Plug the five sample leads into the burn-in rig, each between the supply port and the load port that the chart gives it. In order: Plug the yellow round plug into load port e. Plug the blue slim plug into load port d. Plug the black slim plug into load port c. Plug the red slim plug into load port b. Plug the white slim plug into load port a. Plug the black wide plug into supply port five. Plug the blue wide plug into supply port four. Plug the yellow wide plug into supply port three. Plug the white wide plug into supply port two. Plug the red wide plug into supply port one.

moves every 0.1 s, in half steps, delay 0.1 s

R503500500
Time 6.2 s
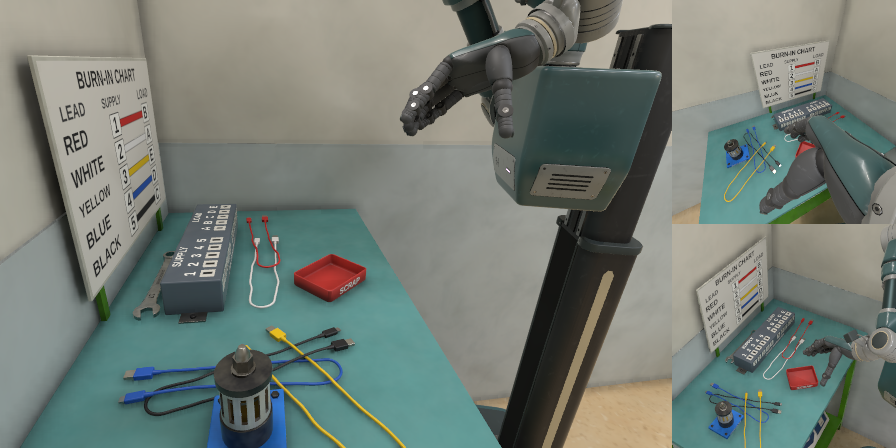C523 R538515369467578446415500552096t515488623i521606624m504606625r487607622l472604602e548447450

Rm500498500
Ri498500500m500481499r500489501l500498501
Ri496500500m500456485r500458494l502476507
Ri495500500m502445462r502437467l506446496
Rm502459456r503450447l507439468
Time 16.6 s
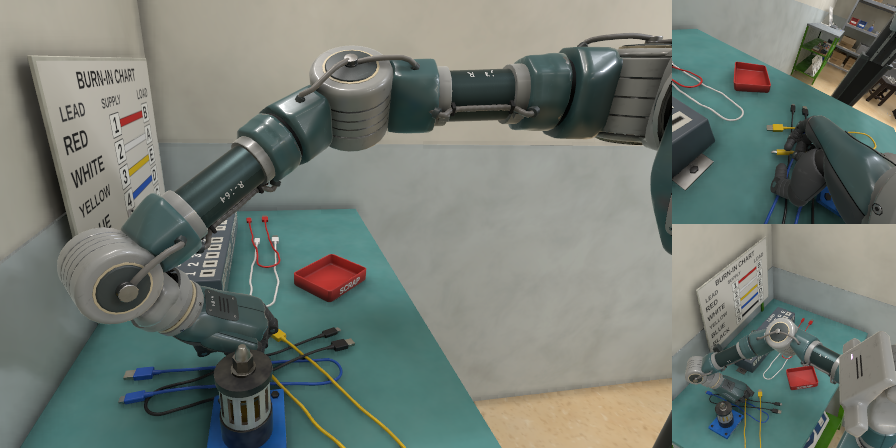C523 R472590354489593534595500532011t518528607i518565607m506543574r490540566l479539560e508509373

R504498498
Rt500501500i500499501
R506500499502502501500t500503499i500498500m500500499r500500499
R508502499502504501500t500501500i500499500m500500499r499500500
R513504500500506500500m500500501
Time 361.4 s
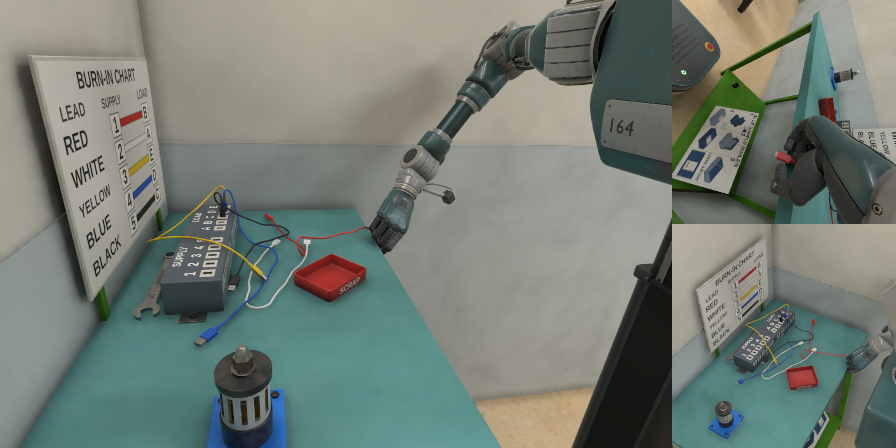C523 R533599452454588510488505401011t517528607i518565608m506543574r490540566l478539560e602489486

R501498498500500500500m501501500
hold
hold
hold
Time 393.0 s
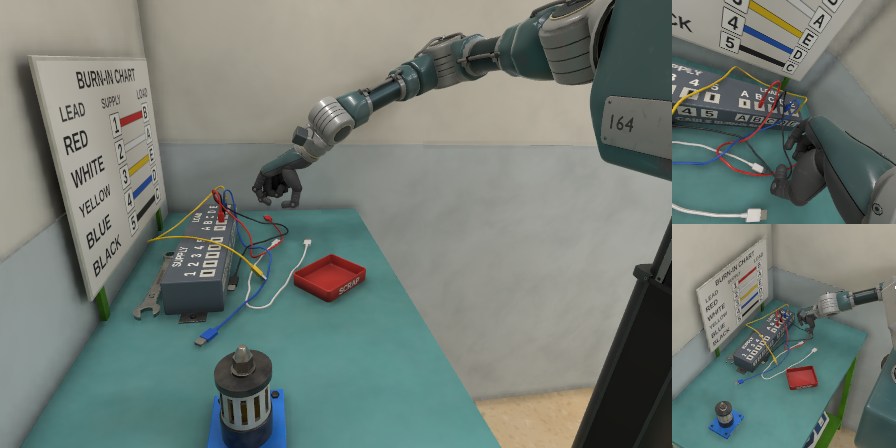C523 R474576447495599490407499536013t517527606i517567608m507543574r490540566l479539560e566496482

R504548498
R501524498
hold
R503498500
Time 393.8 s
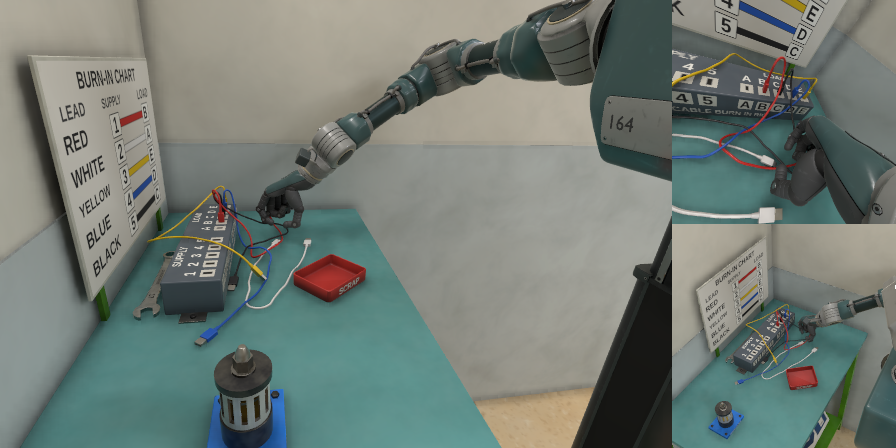C523 R475586446494598484407500538011t517528606i517565608m507543574r490540566l479539560e565499481

R493506471500498500500t500502500i500499500
R493506468t501503499i501496498m500500499r500500499l500500499
R493506471500498500500t500499500i500499500m499500500r499500500l501500500
R493506471t500500499i500497499
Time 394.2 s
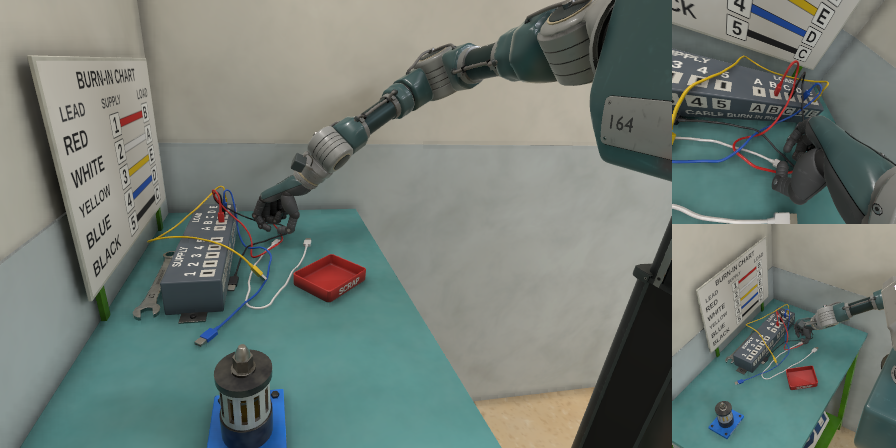C523 R473587441494598484407500537005t518533606i518561607m507543573r490540566l479539559e562501480

R493506471502498501500t500506497i501493497m500500498r500500498l500501498
R495506472t500501501i500501501m500501501r501500500l500501500
R498502483500498500500l500500501
R501500493t500497502r500500501
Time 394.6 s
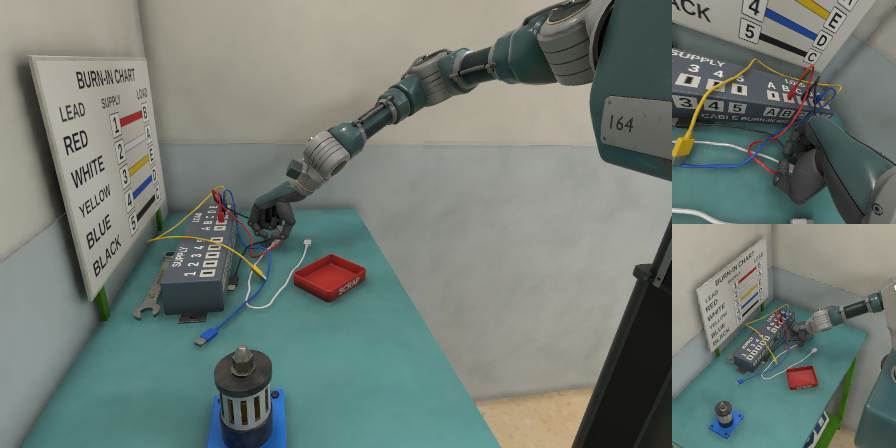C523 R471589435494599484407500536001t518535605i518559607m506543573r490540565l479540559e559505478

hold
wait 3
R501500498
R500504497
R500510497
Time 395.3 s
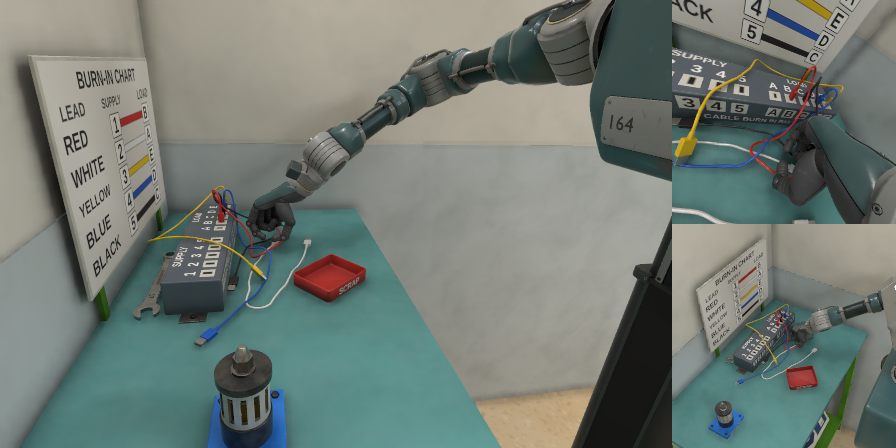C523 R471589435494599484406500535005t518533606i518562608m506544574r490540566l479539560e558505478

R500512497
R501510498
R503508500499500502500e496498499
R503510500
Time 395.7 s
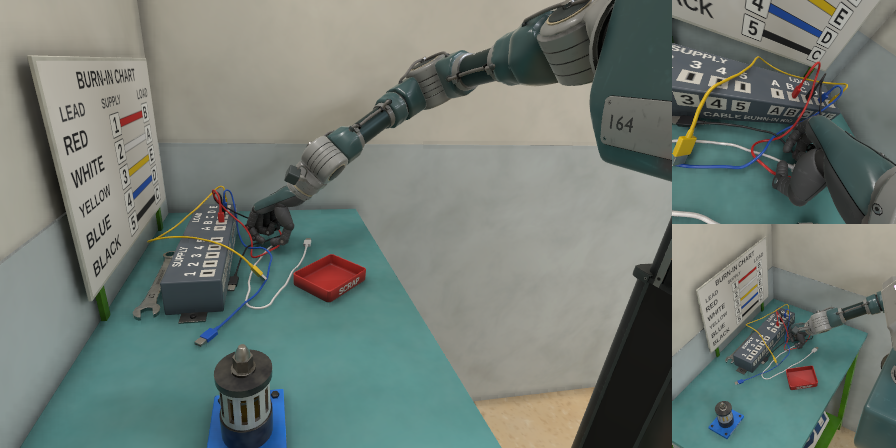C523 R471591435494599484406500535005t518533606i518562608m506544574r490540566l479539560e557506477

R501508498
R503510497
R501510498
R501510498
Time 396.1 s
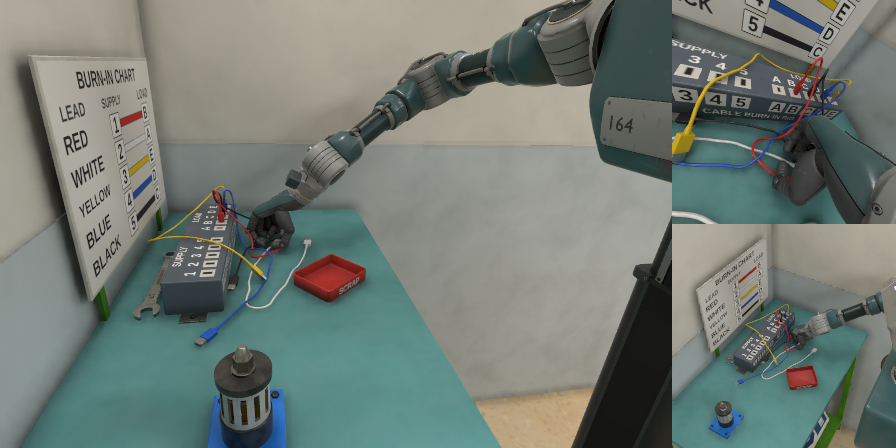C523 R471594435493598483406500535005t518533606i518562608m506544574r490540566l479539560e557507477

R501508498i500499499
R504510498
R501498498
Rt500500501
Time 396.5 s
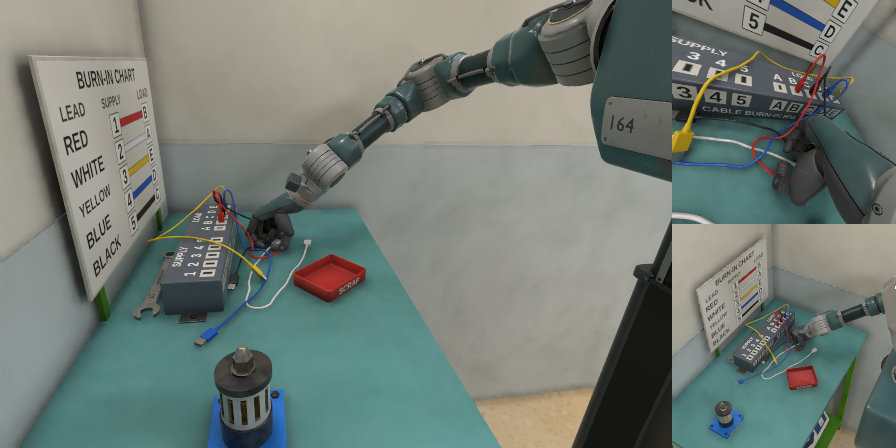C523 R471595435493598483406499535005t518533606i518562607m506544574r490540566l479539560e556507476

hold
R504500498i500500501
Rt500501500
Ri499500501
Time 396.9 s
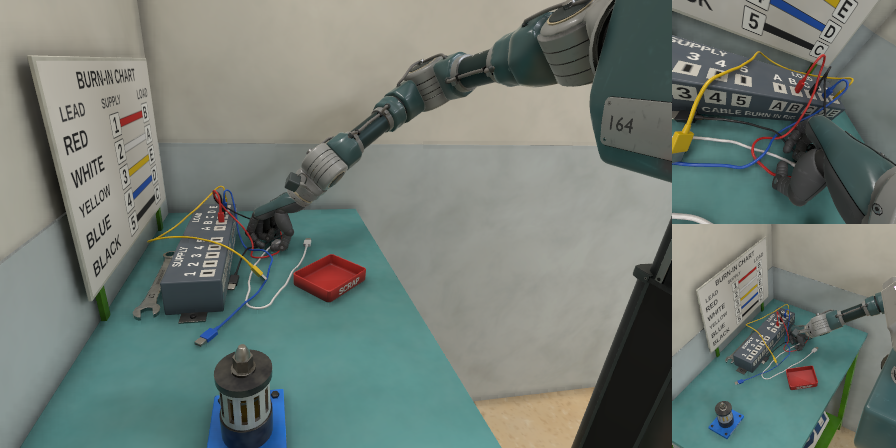C523 R470595435493598483406500535005t518532607i518561607m506544574r490540566l479539560e556507476

hold
hold
hold
R503502500
hold
Ri500500499
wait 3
Rt500504500i500496500
R503502500
R501504498t500504500i501495500
Ri501495500
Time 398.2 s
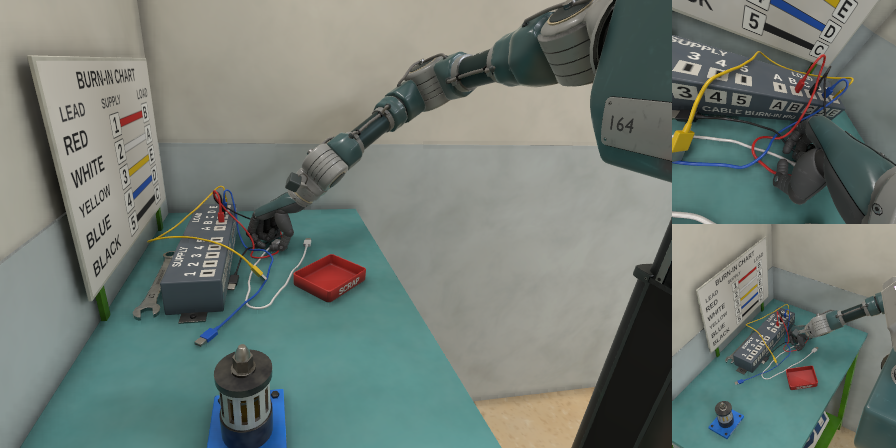C523 R471595435493598483406500535001t518535606i518559608m506544574r490540566l479539560e557507476

Ri501495500
Rt500502500i501495500
Ri500495500
Rt500503500i500495499
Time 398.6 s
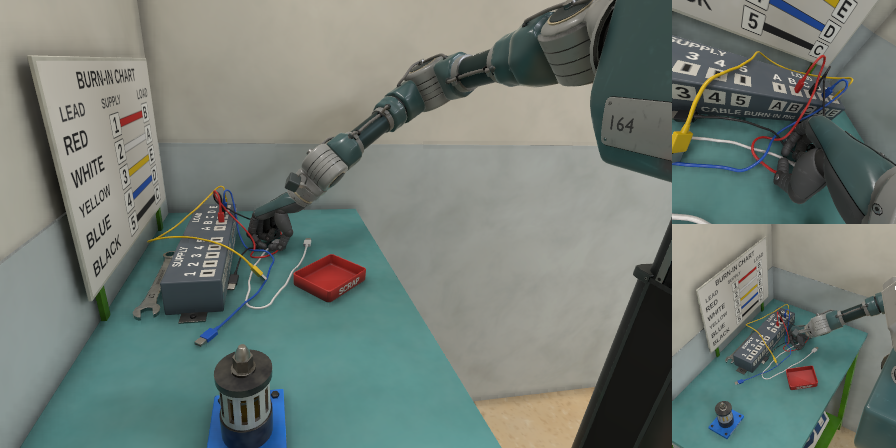C523 R470595435493598483406499535000t518537606i519555608m506544574r490540566l479539560e556507476

R505504497i500495499
Rt500504500i501495499
Rt500504500i500499500
Rt500504500
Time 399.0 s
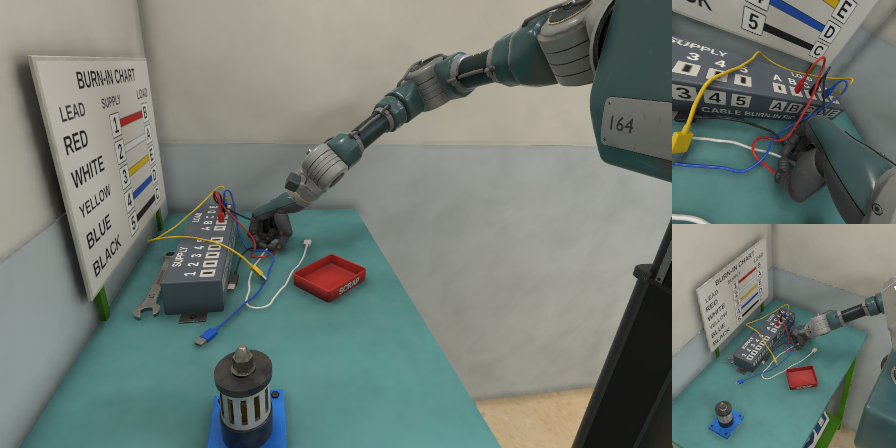C523 R470595435493598483406499535000t518539607i519553609m506544574r490540566l479539560e556507476

Rt500502499i501497498l500500499
Rt500504497i501493496m500500497r500500498l500500498
Rt501507495i502490494r500500497l501500497
Rm500500497r500500497
Rm500500497r500500497l501501497
